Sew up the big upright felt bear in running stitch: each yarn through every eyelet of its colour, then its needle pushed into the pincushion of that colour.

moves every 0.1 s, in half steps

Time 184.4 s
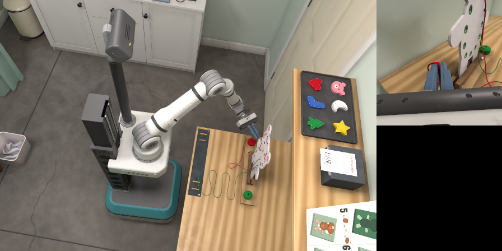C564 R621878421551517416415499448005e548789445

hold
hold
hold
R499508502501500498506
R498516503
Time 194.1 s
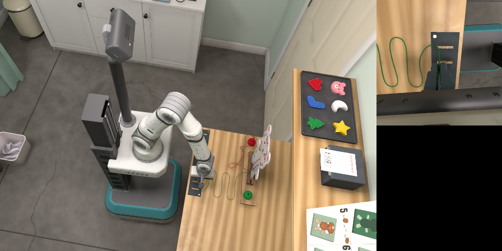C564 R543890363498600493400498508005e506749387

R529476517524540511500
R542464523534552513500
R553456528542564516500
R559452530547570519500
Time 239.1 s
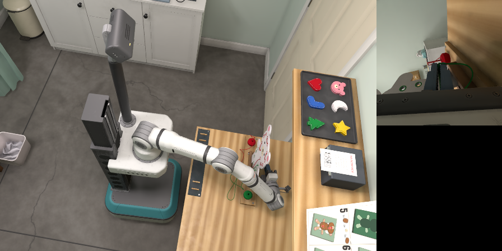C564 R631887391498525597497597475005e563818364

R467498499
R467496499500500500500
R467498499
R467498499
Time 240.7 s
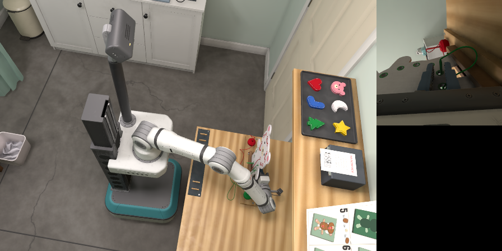C564 R620885385498525597497597475020e558809360

R499484440
R497486433501502498500
R486490423504508498500
R477492415507512497500
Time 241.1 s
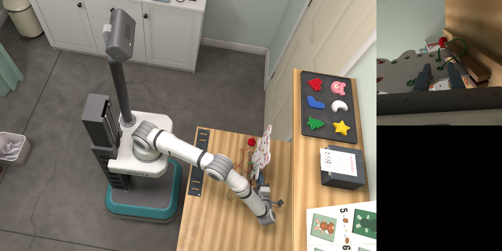C564 R618883370502523597497597477031e555812353

R470494415507512497500
R468496426505512496500
R457496452505512496500
R443496477505512496500
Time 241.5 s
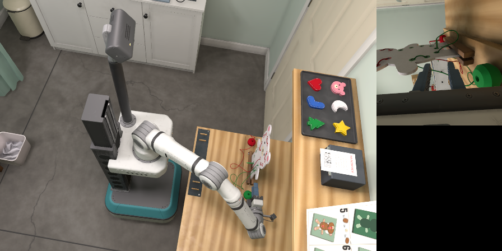C564 R610882357511519597497598481031e549811344

R426498499502512497500
R414500510501512496500
R415498516501512496500
R426500521501510498500
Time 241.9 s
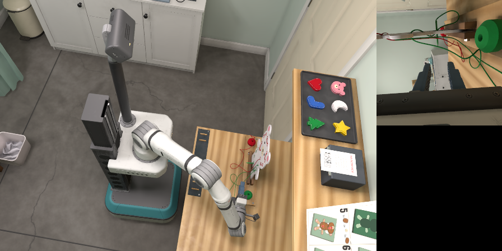C564 R594882359521517596499598482031e540799341

R452504533501510498500
R477506549499510497500
R499510569499512494500
R512512583499514494500
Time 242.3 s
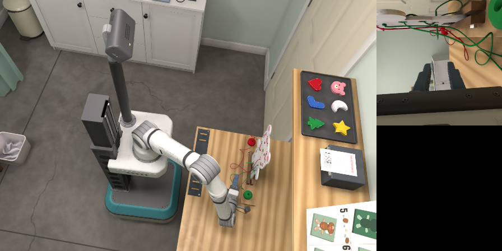C564 R590883371530517594500598483031e538792344

R518514589499514497500
R518512589499514497500
R518510574499512497500
R519508554499510497500
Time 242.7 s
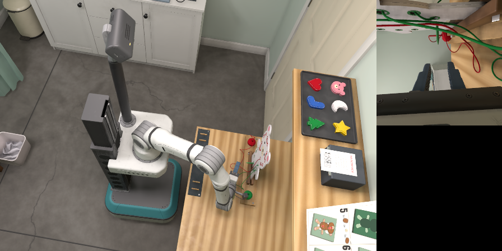C564 R594886387539516591500598482031e543790353

R532506528499506497500
R541502511
R539500499500502500500
R528500497
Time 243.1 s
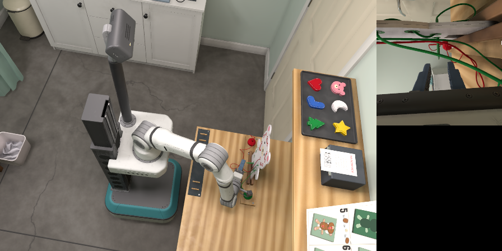C564 R601886390541516590501598482031e546791356

R514500497
hold
hold
hold
R505500503501500503500
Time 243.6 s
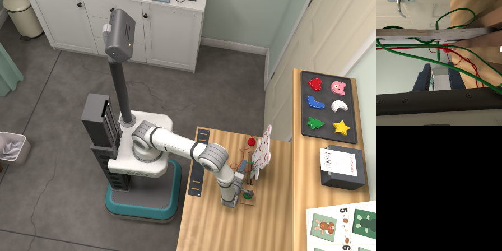C564 R602887389542516590500598482031e547792356

R512500508
R521500509501500503500
R527500506501500503497
R527500503501500503500
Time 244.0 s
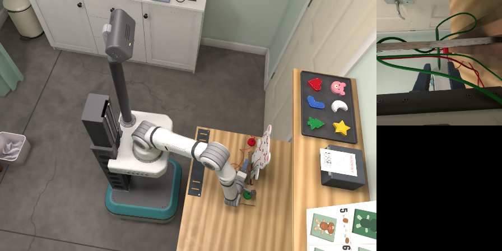C564 R606887391541517590498598482031e548792358

R519500501
R510500499500500500497
hold
R500500500500500500497
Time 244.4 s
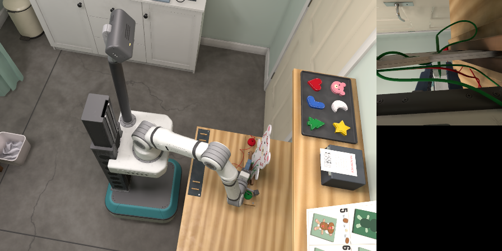C564 R609887391541517590498598483025e549793359

hold
R500500500500500500497
hold
R500500500500500500497
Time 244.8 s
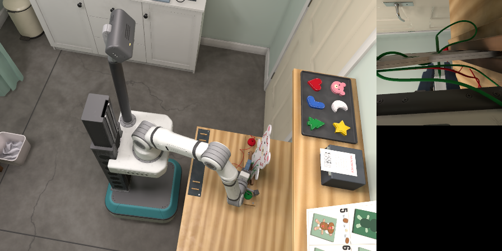C564 R609887391541517590498598483019e549793359

hold
R500498500500502500497
hold
R500500500500500500497
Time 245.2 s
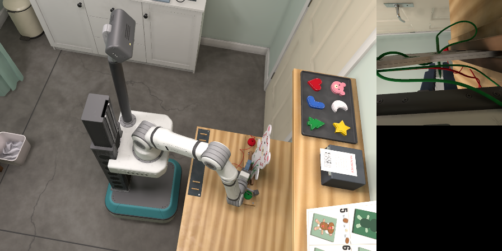C564 R609887391542517589497598483013e549793359

R498500499
R498500499500500500497
hold
hold
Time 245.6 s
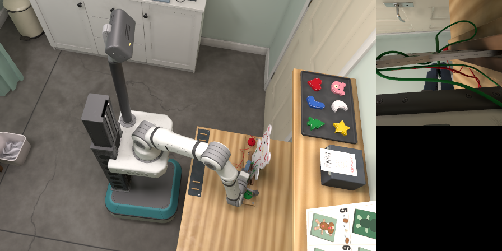C564 R609887391541517589498598483005e549793359

R499500502
R492498504500496500500
R484498506499490502508
R477500513499480504500
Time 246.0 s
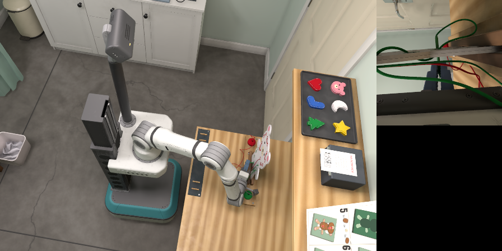C564 R607887392537518591498598482006e549793359

R472500520501470506500
R467500521501472506500
R463498516502482504500
R461494508
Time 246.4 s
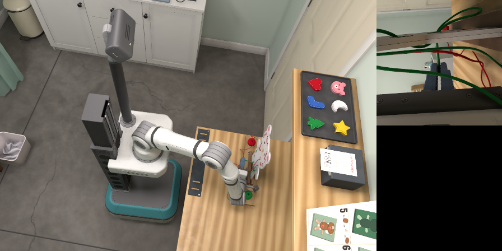C564 R600886396521517596497598483005e550794360

R465490498
R476478479500498500500
R484466463500496500500
R491460453500494500500
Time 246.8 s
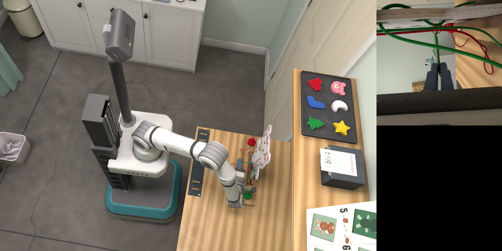C564 R595881390520517597498598483005e546790358

R492458454
R492458454499496502500
R492456451499496502500
R491458453500494500500
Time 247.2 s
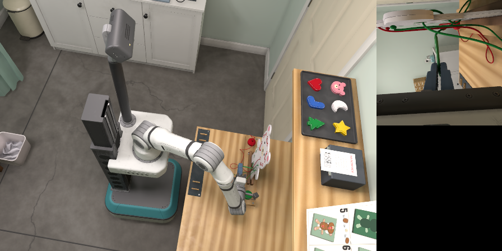C564 R593872380517518597497598482005e541786355

R496462456
R507474468502496501500
R519484479
R529494488
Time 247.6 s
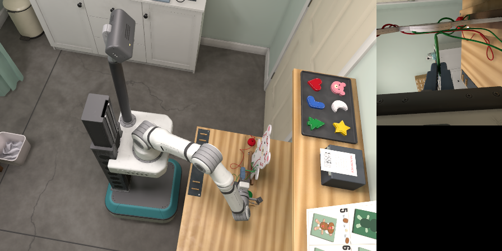C564 R595868374514518597497598483005e539785353

R534496492
R536498493
R536500493
R538502494
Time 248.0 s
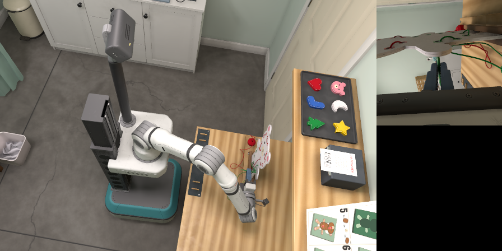C564 R603867372514517598497598483005e542789353

R537500496
R531500497
R522498496
R512498496
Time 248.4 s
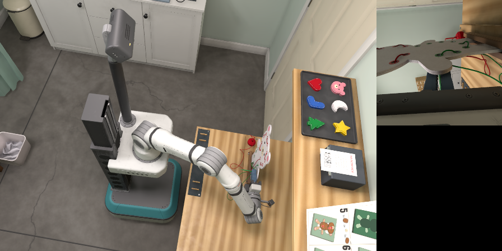C564 R609867372514517597497598483005e545793353

hold
hold
hold
R492500502500502500490
R478500504499500497500
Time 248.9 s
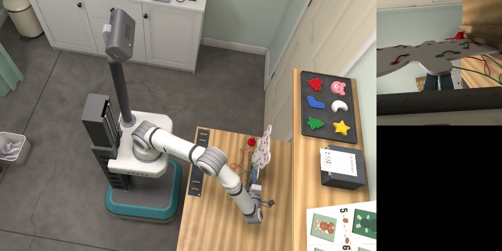C564 R608867372514517597497598483005e545792353

R458496516497492493500
R443490527496484488500
R438482546496472478500
R440476554494462469500
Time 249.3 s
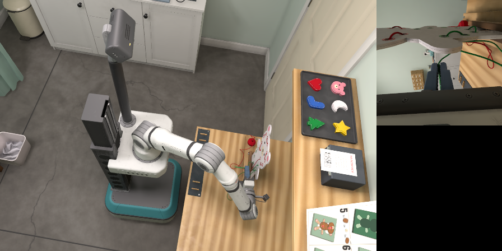C564 R598865377506519598509598481005e542786355

R443474546492460468500
R442474526492462473500
R433472499492464480500
R425470476489466483500
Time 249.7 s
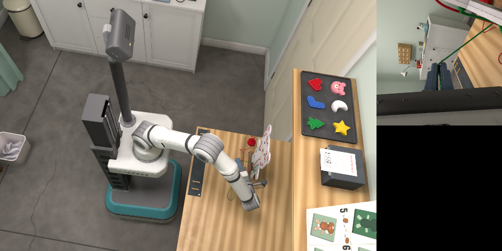C564 R586860383484525595533593481005e539779361

R417466462491468484500
R413462457491466484500
R412462456490466486500
R412460456490466486500
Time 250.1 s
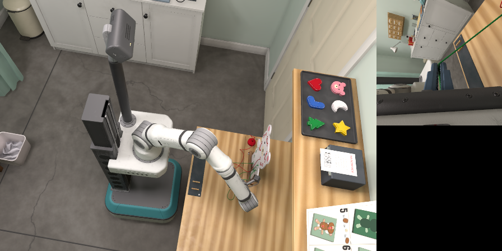C564 R569854375466536587547587483005e531771363

R410458455489468488500
R407454452486470488500
R406446450485470490500
R405440448485472490500
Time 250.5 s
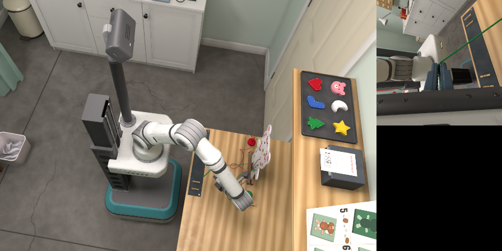C564 R550845365453547575558580486005e519761367

R401434443484474492500
R397428441481478492500
R395426442480480494500
R395430442479482496500
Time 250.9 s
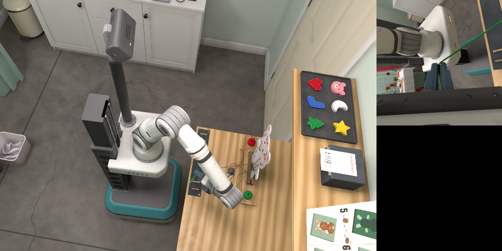C564 R530831354446560560565574485005e503751375

R392434438479482496500
R393438436479484496500
R391440437478486497500
R387442435478488497500
